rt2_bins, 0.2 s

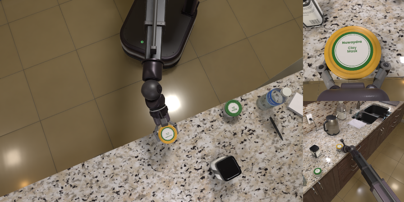R 843 355 1020, 62 60 -50, 69 -72 0, 61. Camera 945 330 2020, -20 -8 -98, -38 92 0

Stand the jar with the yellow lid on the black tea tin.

0 129 129 145 129 127 128 67
